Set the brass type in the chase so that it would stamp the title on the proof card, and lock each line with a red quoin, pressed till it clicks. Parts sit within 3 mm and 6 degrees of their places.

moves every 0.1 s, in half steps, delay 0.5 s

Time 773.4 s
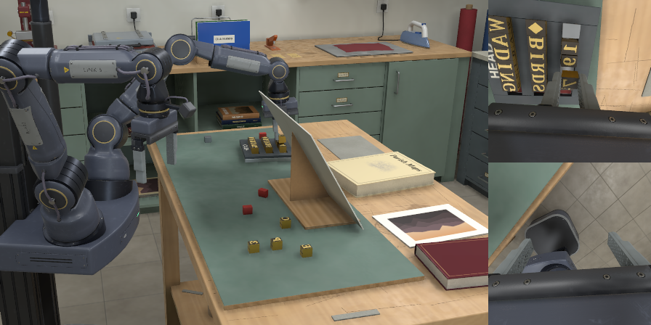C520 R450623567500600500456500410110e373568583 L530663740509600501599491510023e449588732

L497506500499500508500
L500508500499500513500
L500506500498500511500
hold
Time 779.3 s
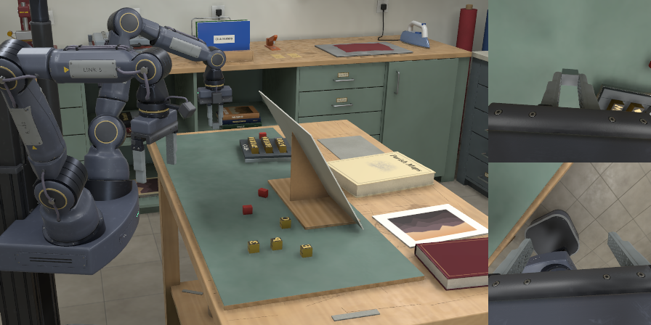C520 R449623567500600500456500410110e373568583 L477659764501600500598499522023e406570740

L617504426501506494500
L607508433501506494500
L594510439501506494500
L567510457499506496500
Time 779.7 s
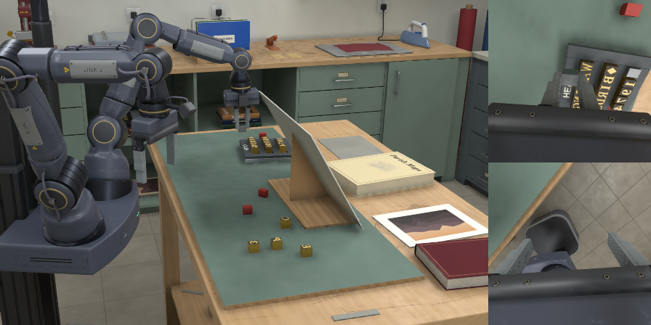C520 R450623567500600500456500410110e373568583 L500657749504600501599496517023e422573738

L537512476
L514512492
L502514499500500497500
L498510501
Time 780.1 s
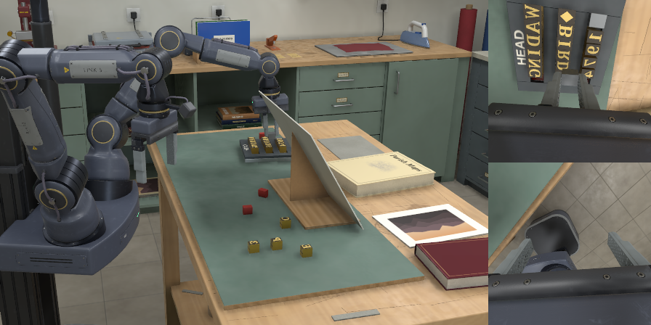C520 R450624567500600500456500410110e373569583 L523659734507600501599493512023e441582732

hold
hold
hold
L498508501
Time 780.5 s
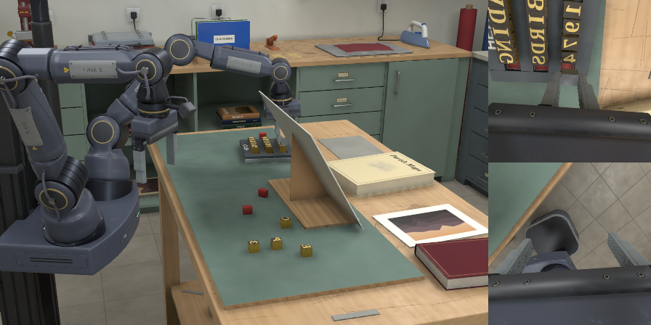C520 R449623567500600500456500410110e373569583 L531662729508600501599492510023e449587729

L497516502497500500500
L496520501
L497516500
L494512499
L493508500
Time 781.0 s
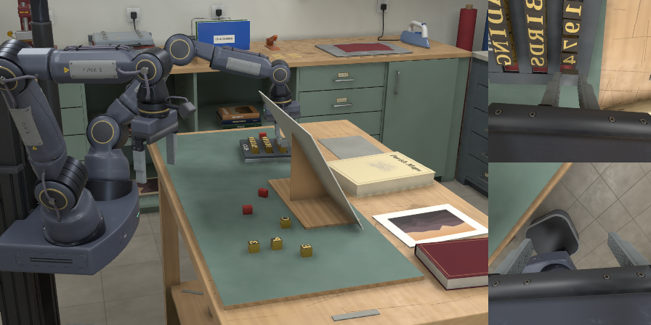C520 R449623567500600500456500410110e373569583 L531663729509600501599491510023e449587729

L496506501499500506500
L497506502500500510500
L497508510499500513500
L497506517498500511500
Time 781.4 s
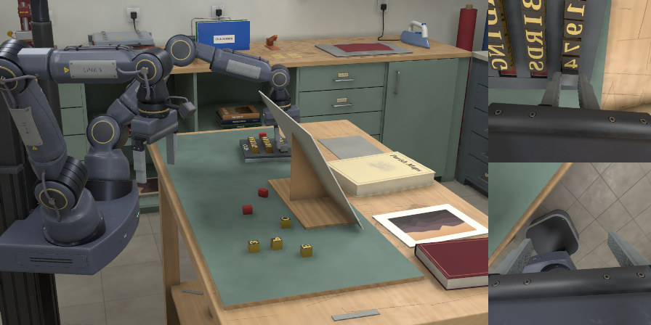C520 R450623567500600500456500410110e373568583 L531667729509600500599491510023e450588729

L497504520
L496500518500500503500
L497498510
hold
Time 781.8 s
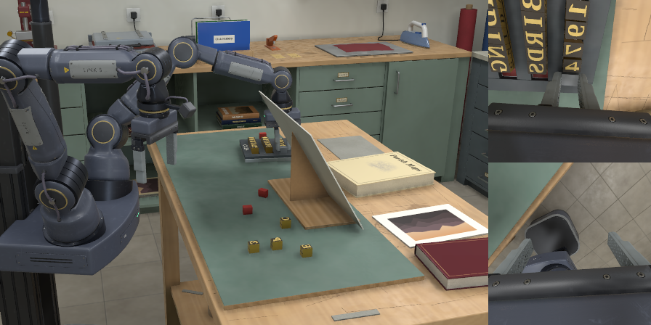C520 R450624567500600500456500410110e373568583 L530669729505600499599495510023e451589729

hold
hold
L498498501500500500510
L498498501500500500508
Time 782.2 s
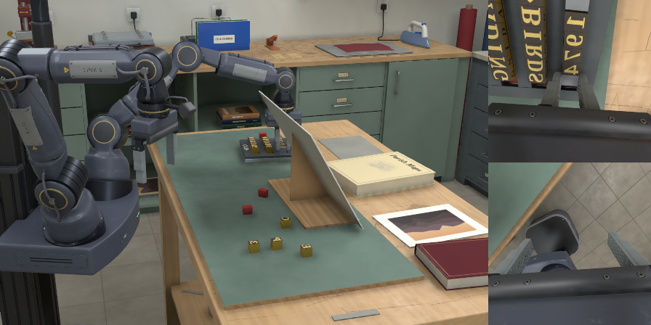C520 R450623567500600500456500410110e373569583 L530669733500600498600500510023e454592730

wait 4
L497492500
L497482500
L496470501500500500509
L493460500
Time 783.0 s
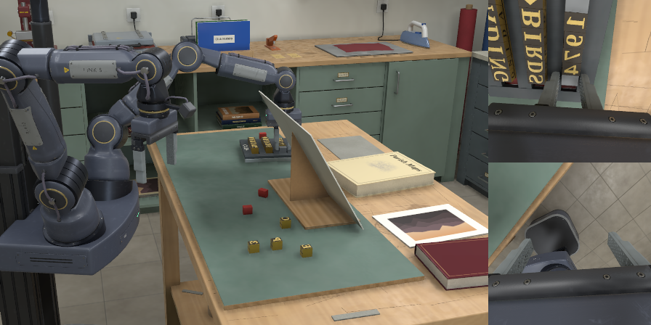C520 R450623567500600500456500410110e373568583 L530670733500600499600500510031e454592730

L474462499504504499500
L444474498510510500500
L414484490516516501500
L393486478517520500500
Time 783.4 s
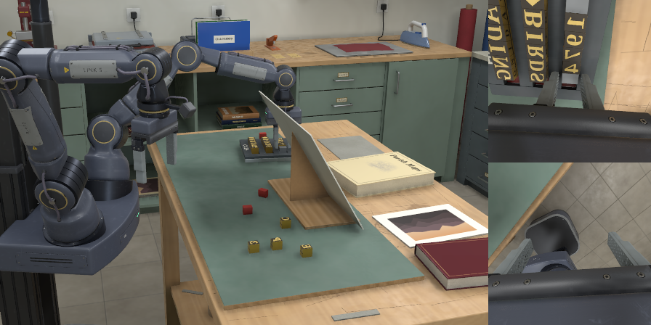C520 R450623567500600500456500410110e373568583 L530667733500600499600500510031e454592730

L385486460520522500500
L388488437520522500500
L406490417520522500500
R500500500 L424492402522522499500
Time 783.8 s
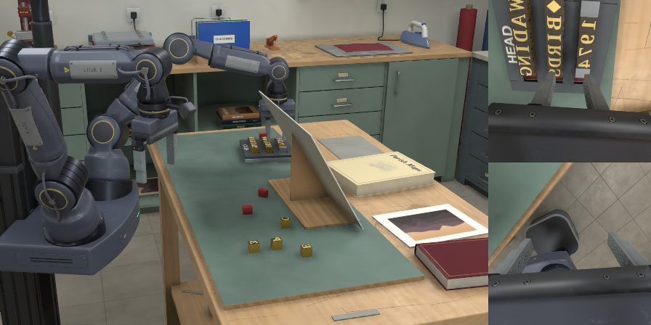C520 R450623567500600500456500410110e373568583 L523661733500600503600500505040e448586730

L445494389520522498500
L464496378520524498500e507496458
L484498378519524496500e527504446
L500500374521524495500
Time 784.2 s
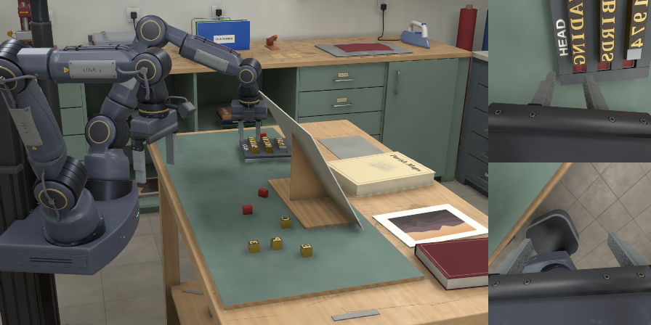C520 R449623567500600500456500410110e373568583 L500659723502599517599499490040e430574728

L518500374520522493500
L532502376520522493500
L548504382519522492500
L561506390517524490500
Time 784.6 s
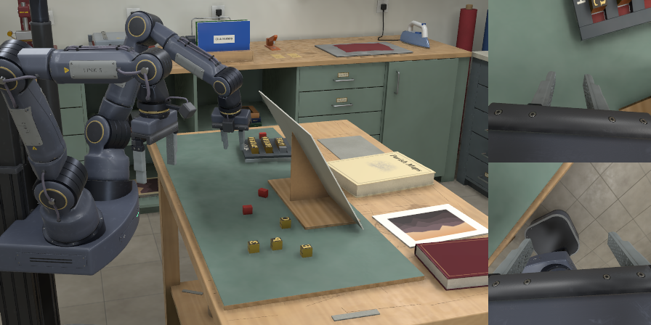C520 R450624567500600500456500410110e373569583 L490658701509595530596500473040e424570722

L570508403517522490500
L574508422515520489500
L561514451510516493500
L537524476504510495500
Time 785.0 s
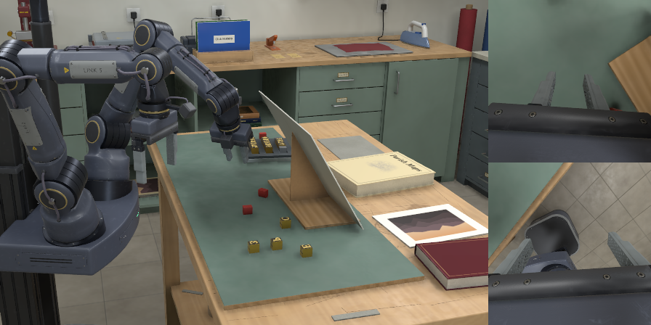C520 R450624567500600500456500410110e373568583 L495658675519589542591501458040e433573705

L517536493
L506546501
L501544504500500500500
L498532504
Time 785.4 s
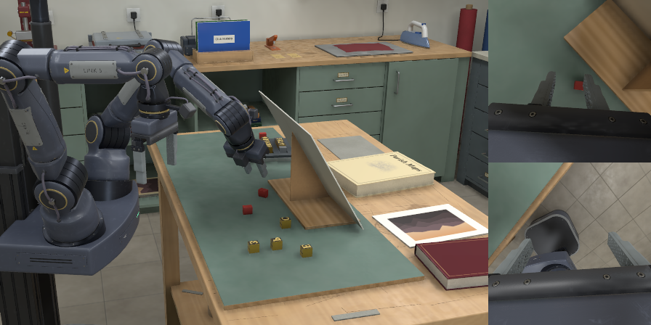C520 R450624566500600501456500410110e373568583 L509660656531582548584500446040e441583684

L498514501
hold
hold
hold
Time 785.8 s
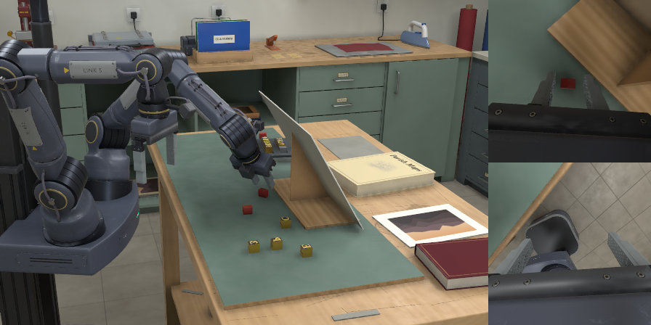C520 R450624567500600501456500410110e373568583 L512668653533581548582500443040e445589679

hold
L498498504
L499500506500500500460
L499500506
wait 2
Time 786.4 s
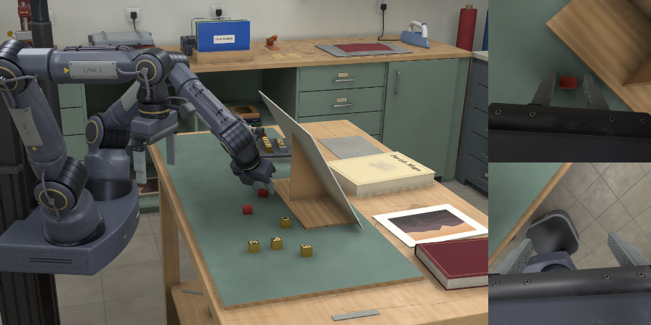C520 R450624566500600501456500410110e373568583 L512672653533581548582500443040e446590678

hold
hold
L498496501
L498484501
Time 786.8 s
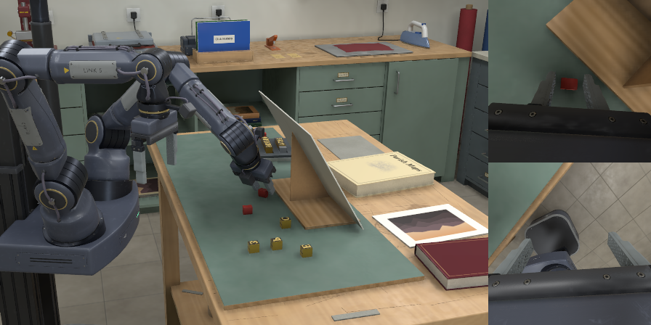C520 R450624566500600501456500410110e373568583 L512672654533581548582500443040e446590678

L497468502e498492511
L498448504
L497438510
L491446529
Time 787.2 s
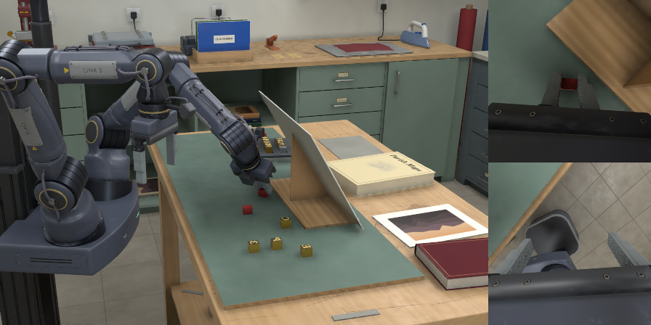C520 R450624566500600501456500410110e373568583 L512672654533581548582500443023e446590678

L483464554
L473478589
L463486616
L459494631
